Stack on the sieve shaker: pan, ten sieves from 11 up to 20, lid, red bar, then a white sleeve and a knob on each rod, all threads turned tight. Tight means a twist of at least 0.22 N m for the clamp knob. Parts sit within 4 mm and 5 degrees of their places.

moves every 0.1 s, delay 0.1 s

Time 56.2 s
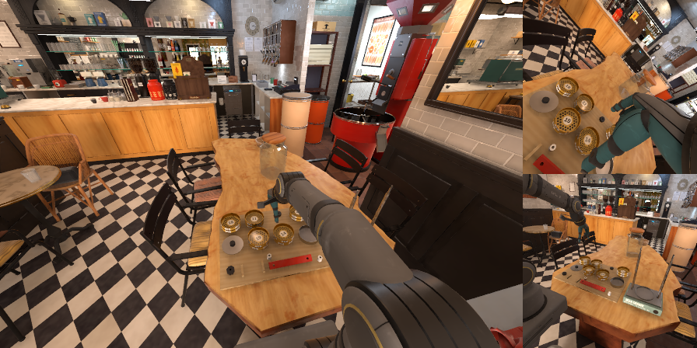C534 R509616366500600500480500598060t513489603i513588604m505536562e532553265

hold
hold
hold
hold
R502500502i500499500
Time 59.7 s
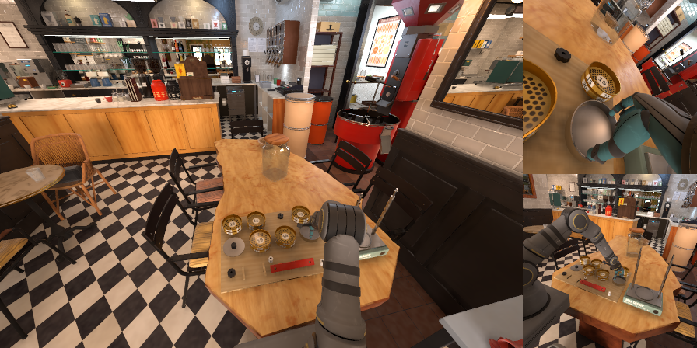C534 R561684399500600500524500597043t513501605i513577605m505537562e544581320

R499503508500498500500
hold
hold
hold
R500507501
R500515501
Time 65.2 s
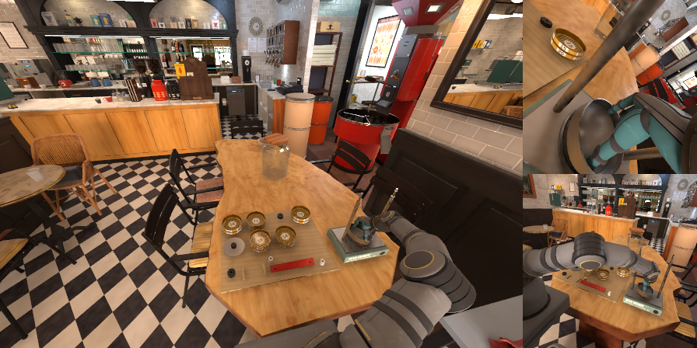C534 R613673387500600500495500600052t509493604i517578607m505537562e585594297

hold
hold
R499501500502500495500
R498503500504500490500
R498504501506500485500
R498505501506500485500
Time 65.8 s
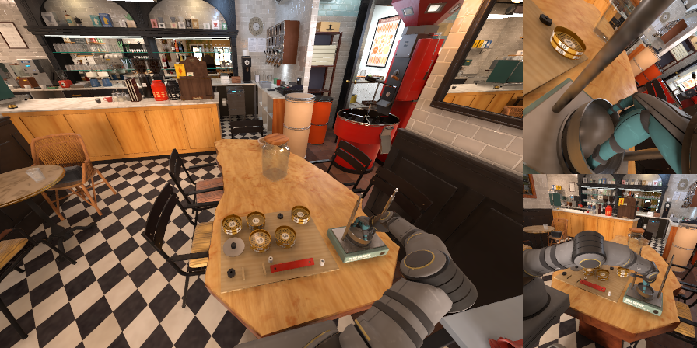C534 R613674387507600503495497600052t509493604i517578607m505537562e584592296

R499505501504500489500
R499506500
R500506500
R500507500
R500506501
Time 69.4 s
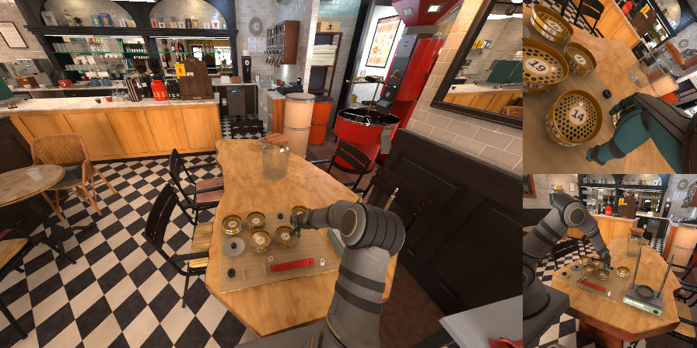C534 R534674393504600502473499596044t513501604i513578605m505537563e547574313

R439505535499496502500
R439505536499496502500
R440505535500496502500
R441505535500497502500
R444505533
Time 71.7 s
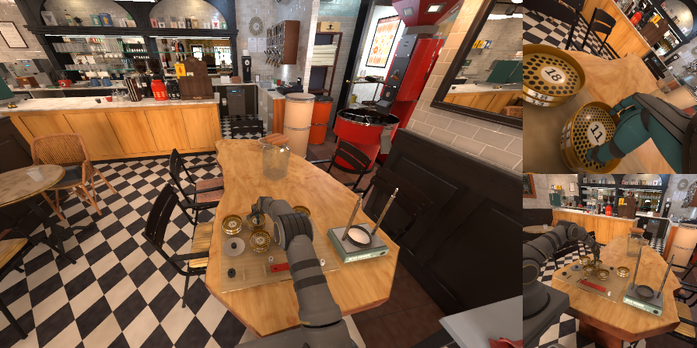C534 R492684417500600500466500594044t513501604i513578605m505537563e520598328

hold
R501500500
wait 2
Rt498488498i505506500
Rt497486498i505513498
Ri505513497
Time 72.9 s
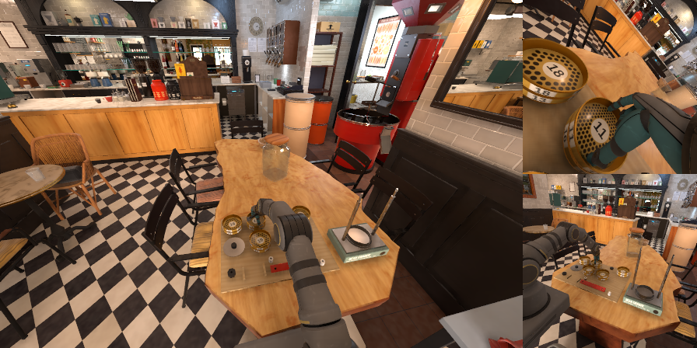C534 R492686417500600500466500594050t510497604i520582606m505537563e520599328

Rt492480492i498517494
hold
hold
hold
hold
R501488500
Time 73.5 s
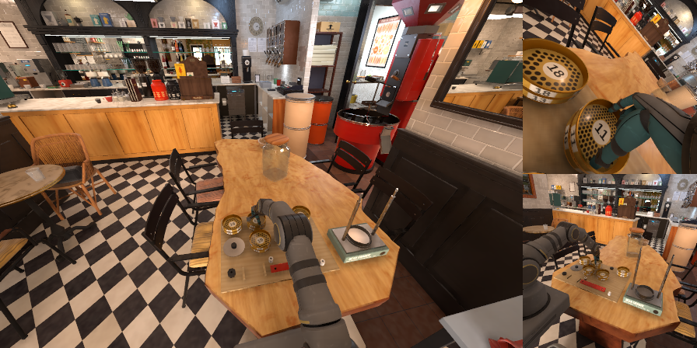C534 R492686417500600500466500594051t504496604i517582606m505537563e520599328

R502476499
R510461494
R521457487
R537465478500499500500
R548479471
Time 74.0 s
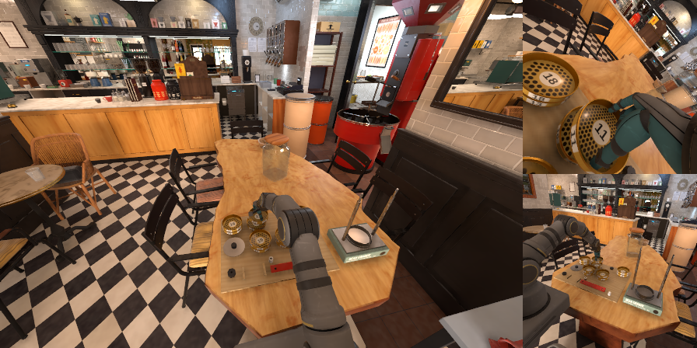C534 R496674415500600500466500594051t504496604i517582606m505537563e522590326

R556491466499497500500
R558496464499497500500
R558497464499496500500
R558497464500496500500
R558497465500496500500
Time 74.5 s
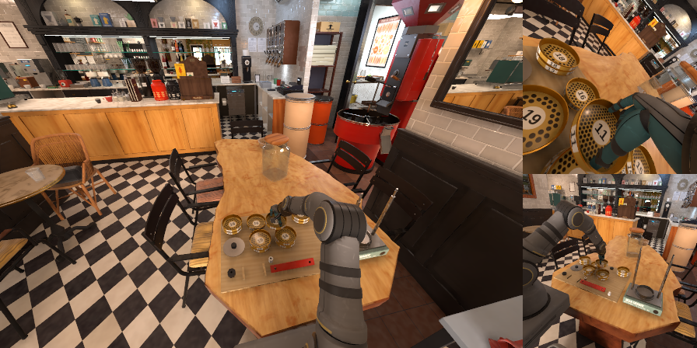C534 R519670401500600500463500593051t504496604i517582606m505537563e541577317

R558496465
R558496465
R558497464
R558497464499501500500
R558497465499503500500
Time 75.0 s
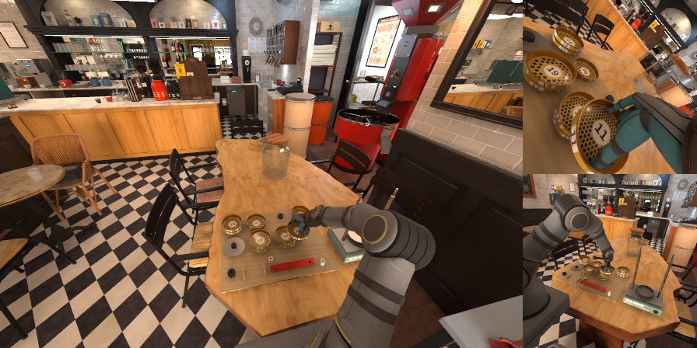C534 R546669384500600501460500592051t504496604i517582606m505537563e564572301

R558497465499506501500
R558497465499507501500
R558497465500509500500
R557497465500510500500
R557497466500511500500
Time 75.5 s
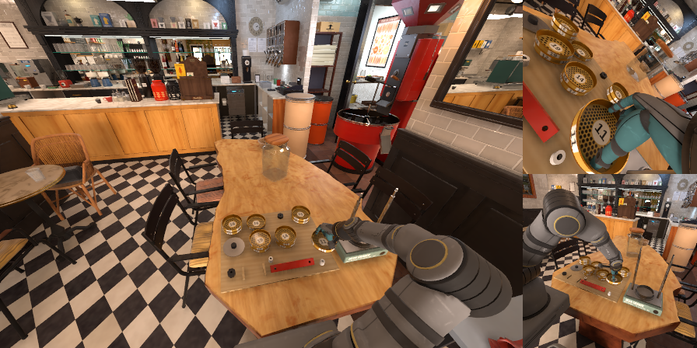C534 R571668369500600501470500595051t504496604i517582606m505537563e574571285

R558497467499512500500
R560497474499512500500e506501480
R562497483499511500500e507504489
R563497498500510500500
R562497512500509500500
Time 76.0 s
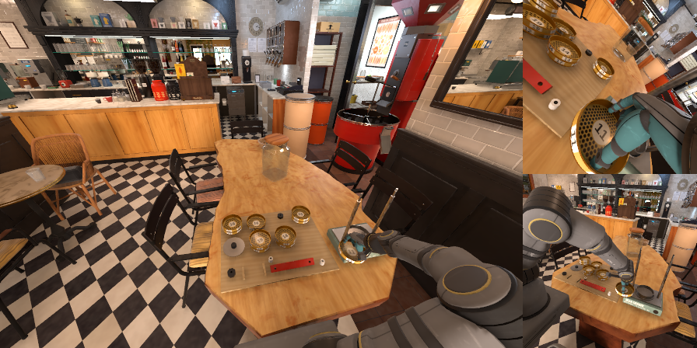C534 R596667360499600500487500599051t504496604i517582606m505537563e578573277

R554498530500508499500
R544498544500506499500
R527499556500504499500
R514499559
R502500552
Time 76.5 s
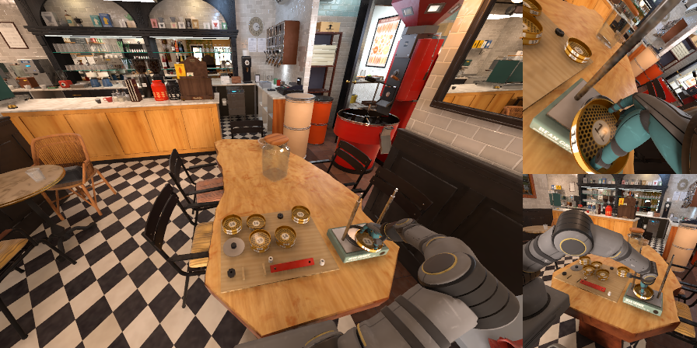C534 R614666377499600500495500600051t504496604i517582606m505537563e582584292

R496501539
R495501523
hold
hold
hold
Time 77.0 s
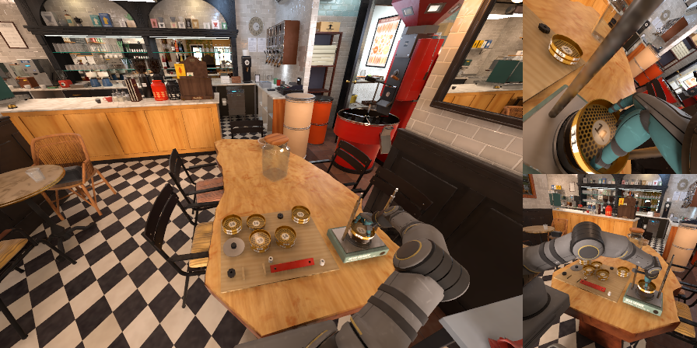C534 R613667387500600500495500600051t504496604i517582606m505537563e581589299

hold
hold
hold
R498499500
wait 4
R500505501500500498500
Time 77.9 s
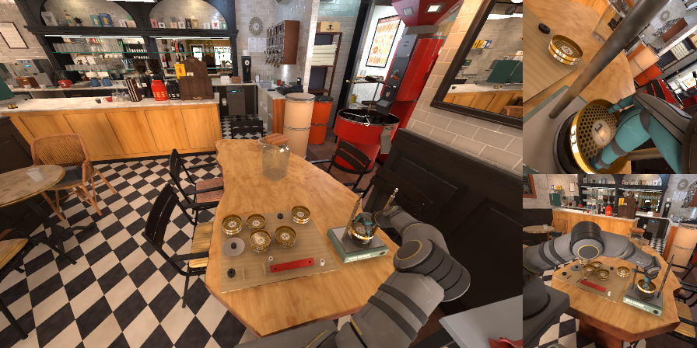C534 R613667387500600500495500600051t504496604i517582606m505537563e581588299

R500510501501500497500
R500512501501500497500
R500510500501500498500
R500507500
R500506500
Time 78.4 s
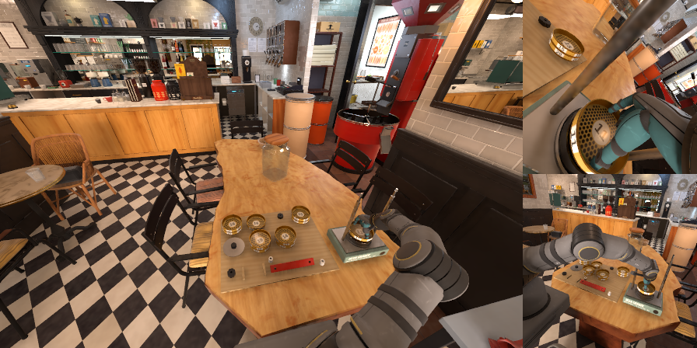C534 R613671387503600501495499600051t504496604i517582606m505537563e581590300

R500506500
R500505500
hold
R499501499
hold
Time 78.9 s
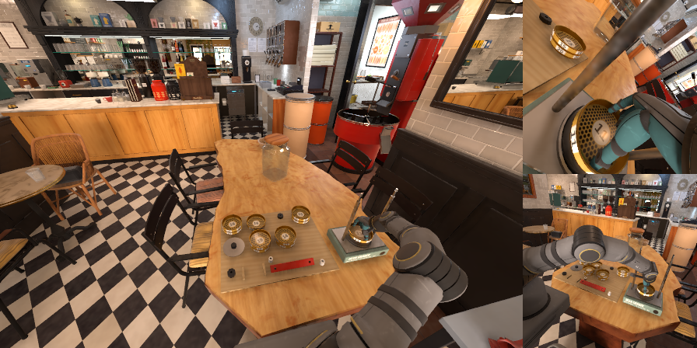C534 R613673387503600501495499600051t504496604i517582606m505537563e582591300

hold
R500500500
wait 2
R500499500t509501501i496499499
Rt509503501i496497499
R500498500
R499497500i499497500
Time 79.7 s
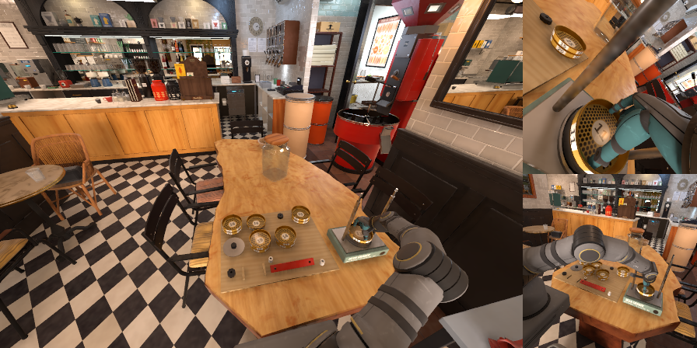C534 R613673387503600501495499600049t511497605i513580605m505537563e582591300

R500489499t501502499
R500479495
R502475480t501511501i501487500m500500499
R502478461t500501500i500499500m500500499
R495489446500499500500i500502500m500500499
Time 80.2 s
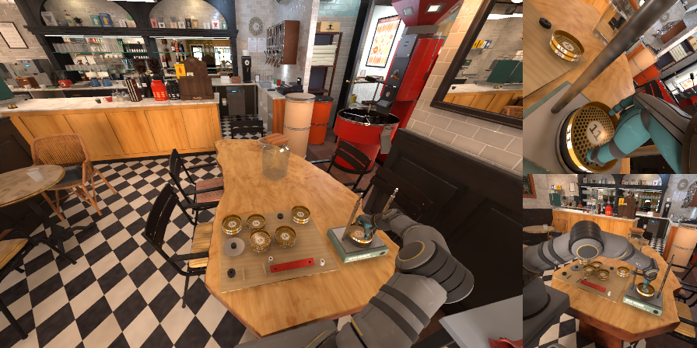C534 R614667383503600501495499600038t513504605i513572606m505537562e581584294

R485497441m500500501
R470503447499498501500m500500501
R457505456
R445506472499498501500
R438506486499498501500
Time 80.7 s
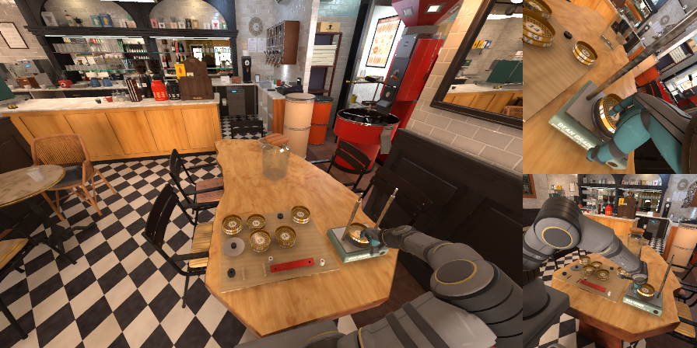C534 R606666363503600502494499600043t512501605i513577606m505537563e579574280

R435506503
R436506514499498502500
R437505522500497502500
R438505524
R438505525500497501500
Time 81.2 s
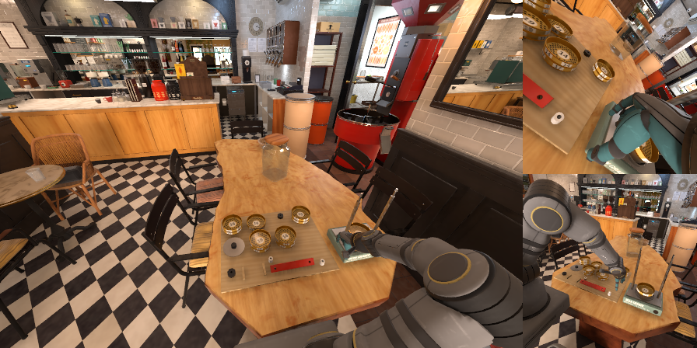C534 R577668364502600501490499600043t512501604i513577606m505537563e570568283

R438505525
R439505525499498501500
R439505525499498501500
R438506525500498501500
R438505525500498500500
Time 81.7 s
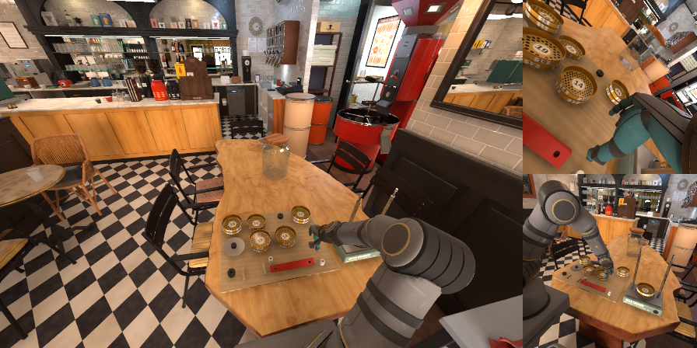C534 R553670373501600500488500599043t512501604i513577606m505537563e561566295

R438505525500498500500
R438505525500498500500
R439505524
R442505523
R452504519500499500500
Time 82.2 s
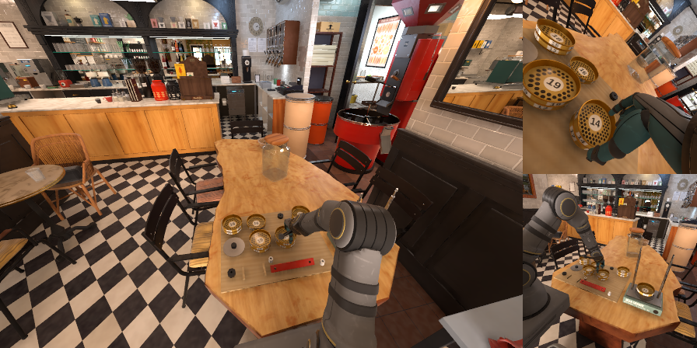C534 R525673385500600500485500599043t512501604i513577606m505537563e537568309

R464503514
R480502508
hold
R498500501
hold
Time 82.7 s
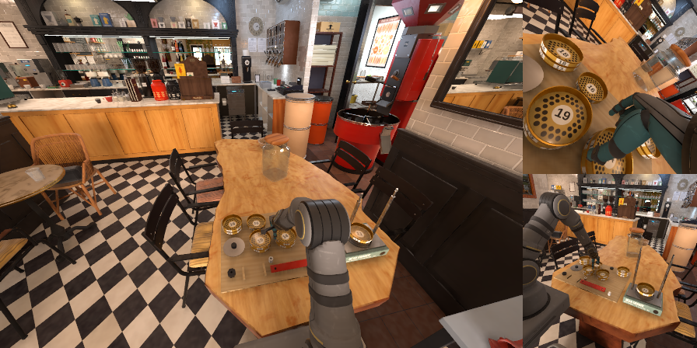C534 R513674390500600500485500599043t512501604i513577606m505537563e528570312

hold
hold
hold
R501500499
hold
hold
R501500500
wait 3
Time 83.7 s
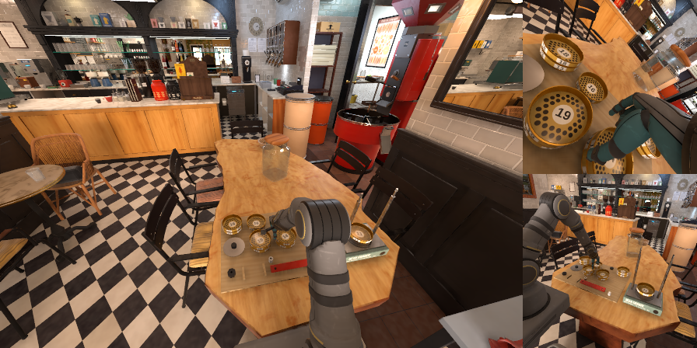C534 R513674389500600500484500599043t512501604i513577606m505537563e529570312

R491499499
R480498498
R464500495500503500500
R456503494500505500500
R463510495500505500500
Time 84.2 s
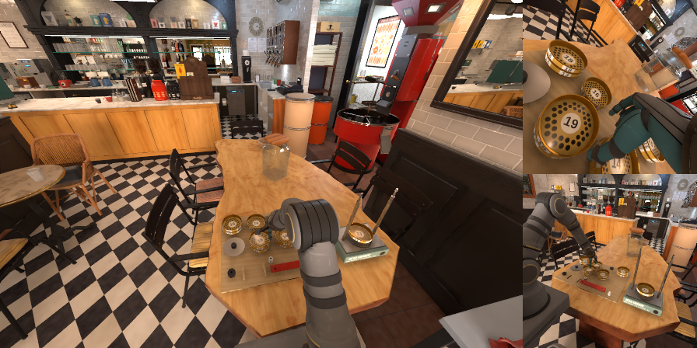C534 R503675388500600500487500599043t512501604i513577606m505537563e518570310

R477514497
R492513499
hold
hold
hold
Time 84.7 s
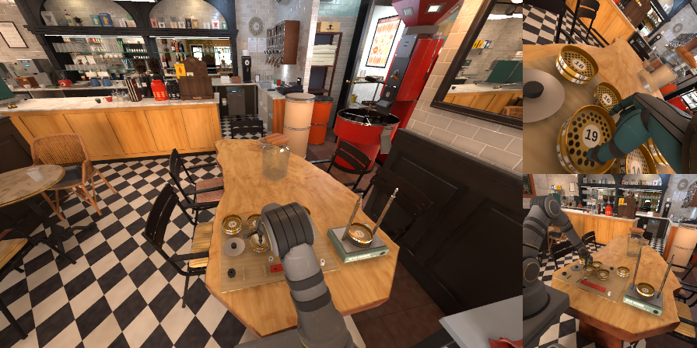C534 R497679387500600500490500599043t512501604i513577606m505537563e512573310

hold
R501508500
R501515500
R501520500
R501517501
R500511500
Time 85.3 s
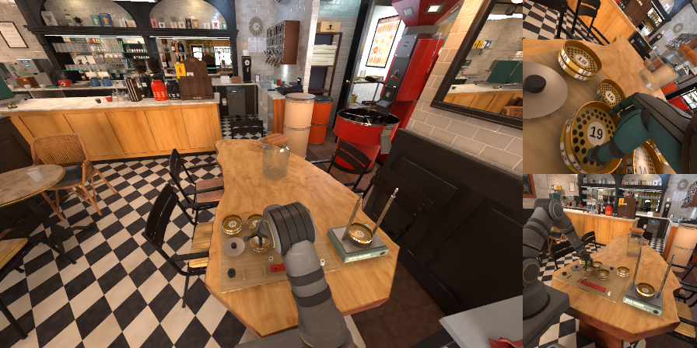C534 R498684387500600500490500599043t512501604i513577606m505537563e514576314

R500505500
hold
hold
Rt499493500i505506500
Rt498487498i506515497
Rt498487497i505515496
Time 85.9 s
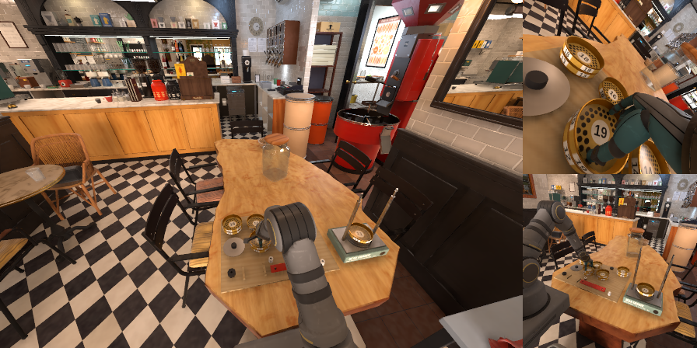C534 R497686387500600500489500599050t512496605i516582606m505537563e515577315

Rt498488496i504517494
Rt497482493i504517494
Rt495481493
Rt493479491i502517493
Rt492479490i500517494
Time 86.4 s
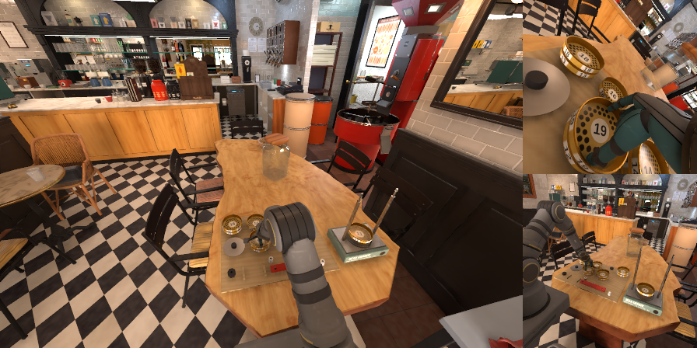C534 R497686387500600500490500599050t509496605i520582606m505537563e515577315

Rt492478489i497517494
Rt496478490i496517494
hold
hold
hold
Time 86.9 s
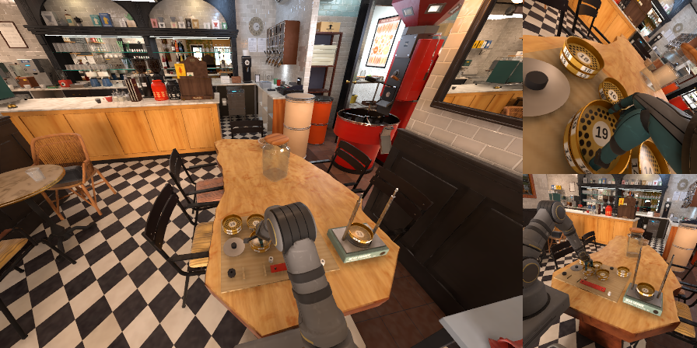C534 R497686387500600500489500599052t505494604i515579606m505537563e515577315

hold
R501489500
R503477500
R507460502
R515453503
R530458507500498500500
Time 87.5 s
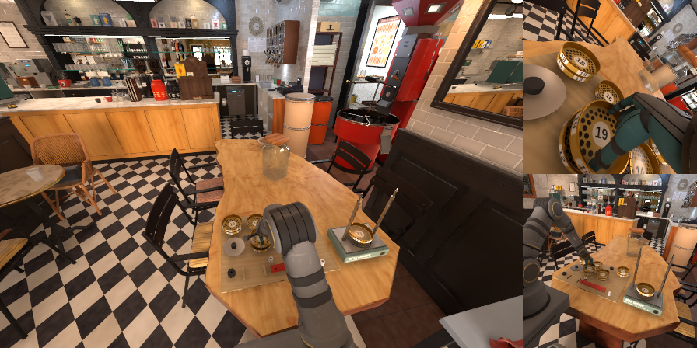C534 R499677387500600500489500599052t505493603i515579606m505537563e513571309

R547472511500496500500
R560487514500495500500
R564495515e551501510
R564498515500500500500
R563499515500505500500
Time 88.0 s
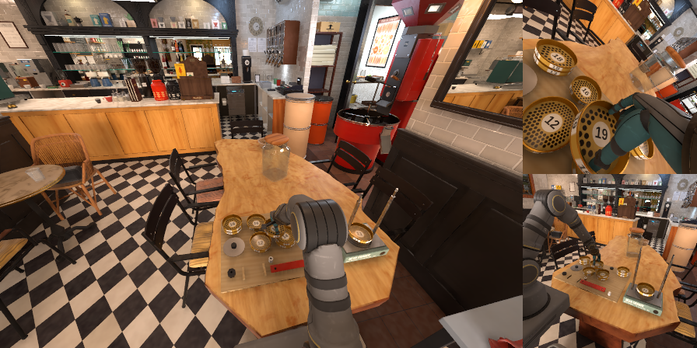C534 R517668392500600500485500599052t505493603i515579606m505537563e528568309

R564499515500511500500
R564499515500516500500
R564499515500519500500
R562503515500520500500
R555515513500519500500
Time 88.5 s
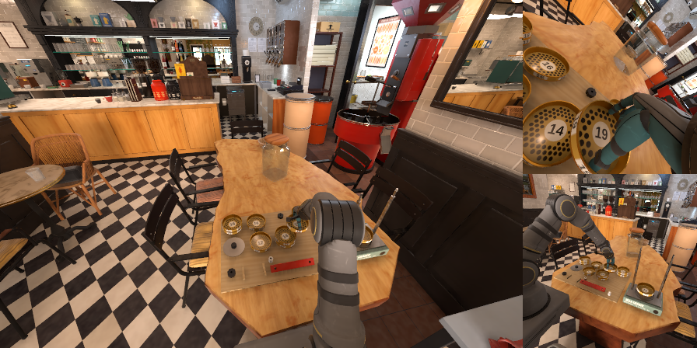C534 R547668399500600500503500600052t505493603i515579606m505537563e536572314

R544530510501516499500
R528545506501511499500
R513552503
R503547501500502500500
R499536500
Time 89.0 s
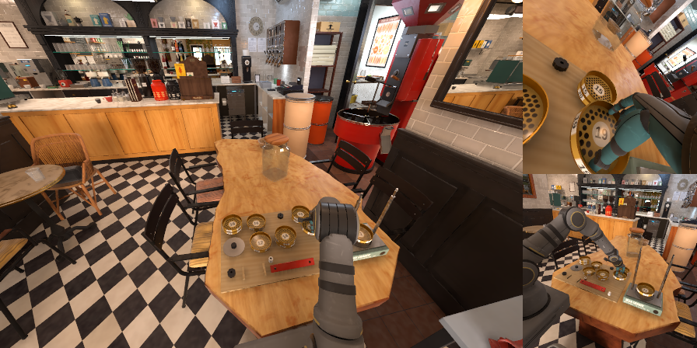C534 R561684402500600500522500598052t505493603i515579606m505537563e543584322

R499521500
hold
hold
hold
R499500500t508505501i498499499
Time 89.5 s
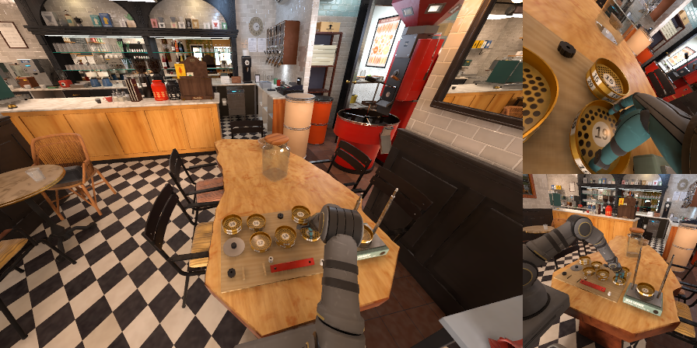C534 R561691402500600500522500598052t505493603i514579606m505537563e546587323

hold
R500499500
R500498499
R499488499t501502499
R495478498t500504501i500494501m500500499
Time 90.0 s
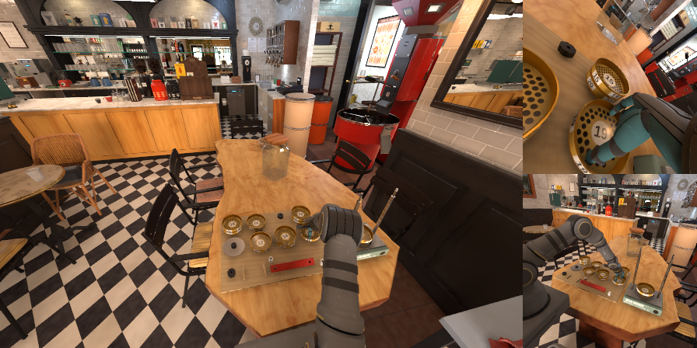C534 R561690402500600500522500598046t513499605i513578605m505537563e546587323

R481469496500498500500t500502500i500500501m500500499
R465468492500496500500i500501500m500500499
R449475488500493500500m500500501
R441484486500492500500m500500501
R437493485499490500500
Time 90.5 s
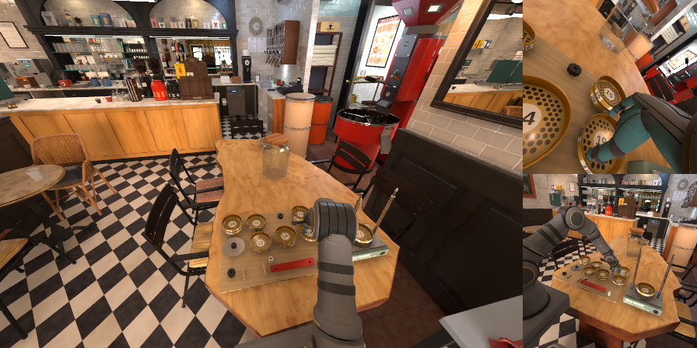C534 R551680400500600501518500598043t513501605i512577605m505537562e538578319

R436497485499489500500
R436499485500489500500
R436500484500489500500
R437500485500490500500
R437501485499490500500
